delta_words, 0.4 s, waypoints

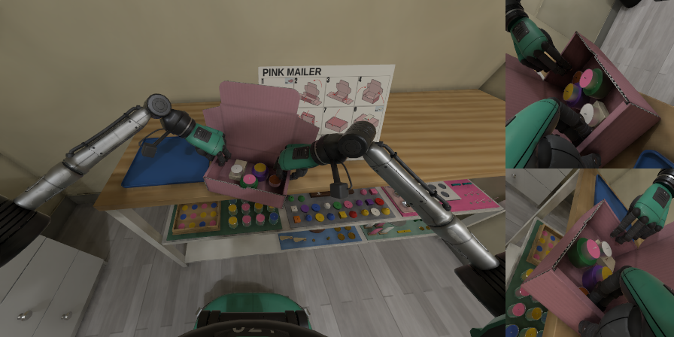R 106 395 315, 7 97 25, -96 0 26, 3, tips 14 40 123, 21 58 125, 6 58 124, -9 40 59, -21 39 53. L -113 392 375, 7 96 26, -96 0 27, 3, tips 13 -38 124, 21 -56 125, 3 -56 125, -10 -40 60, -21 -40 54. Base. Head 0 41. Camera 441, 0 75 66, 100 0 0

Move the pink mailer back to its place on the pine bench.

R left 1 up 2 tipaway 0 close 3t506533482i498481491m500484491r499502497l499503497 L up 1 tipaway 0 close 3t505465481i499517492m502519489r499498497l500500498 B500500500 E499500
